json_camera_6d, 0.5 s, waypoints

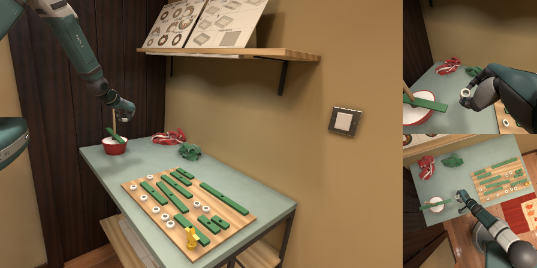R -361 -72 1036, -31 63 71, 89 -7 46, 13, tips 16 28 124, 16 65 125, 6 45 63. Base. Camera 520, 8 -95 -30
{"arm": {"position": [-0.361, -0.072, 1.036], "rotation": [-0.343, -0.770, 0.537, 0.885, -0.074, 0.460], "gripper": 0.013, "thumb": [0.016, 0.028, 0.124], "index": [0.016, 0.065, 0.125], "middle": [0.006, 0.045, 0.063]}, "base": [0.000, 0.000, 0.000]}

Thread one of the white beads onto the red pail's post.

{"arm": {"position": [-0.406, -0.180, 1.079], "rotation": [-0.436, -0.761, 0.481, 0.818, -0.112, 0.564], "gripper": 0.000, "thumb": [0.016, 0.038, 0.121], "index": [0.016, 0.055, 0.123], "middle": [0.006, 0.045, 0.063]}, "base": [0.000, 0.000, 0.000]}
